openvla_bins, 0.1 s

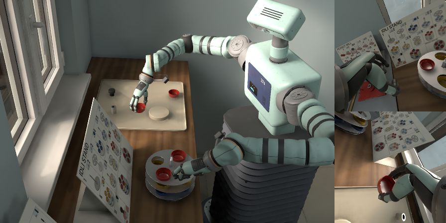R -122 -21 1654, -5 81 58, -63 43 -65, 49, tips 13 9 104, 18 69 105, 3 71 105. L 61 204 1161, -16 57 81, 96 -11 26, 26, tips 13 -13 91, 13 -66 92, 6 -37 63. Base. Camera 1070, 5 -81 -58

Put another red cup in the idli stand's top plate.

133 137 112 128 123 125 108 128 127 128 128 129 128 128 129 129 128 128 128 128 128 128 83 128 128 128 128 128 128 128 128 128 128 128 128
